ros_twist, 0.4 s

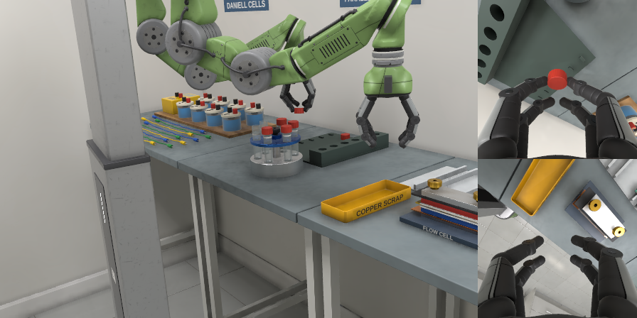R 338 -527 208, 0 0 -100, 79 -61 0, 42, tips 19 -28 146, 18 29 146, -18 29 147, -18 -29 147. L 508 131 152, 15 17 -97, -76 65 -1, 25, tips 18 20 147, 18 -21 147, -18 -11 143, -18 11 143. Base. Camera -345 -1391 508, 36 89 -29, 91 -40 -8

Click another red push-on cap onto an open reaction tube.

right_twist: {linear: {x: 0.000, y: 0.000, z: 0.000}, angular: {x: 0.00, y: 0.00, z: 0.00}}
right_gripper: {position: 0.042}
right_thumb: {thumb_x: 0.000, thumb_y: 0.000, thumb_z: 0.000}
right_index: {index_x: 0.000, index_y: 0.000, index_z: 0.000}
right_middle: {middle_x: 0.000, middle_y: 0.000, middle_z: 0.000}
right_ring: {ring_x: 0.000, ring_y: 0.000, ring_z: 0.000}
left_twist: {linear: {x: -0.199, y: -0.079, z: 0.049}, angular: {x: -0.15, y: 0.13, z: -0.06}}
left_gripper: {position: 0.010}
left_thumb: {thumb_x: 0.000, thumb_y: -0.009, thumb_z: -0.003}
left_index: {index_x: 0.000, index_y: 0.012, index_z: -0.004}
left_middle: {middle_x: 0.000, middle_y: 0.011, middle_z: -0.003}
left_ring: {ring_x: 0.000, ring_y: -0.012, ring_z: -0.003}
cmd_vel: {linear: {x: 0.000, y: 0.000}, angular: {z: 0.000}}
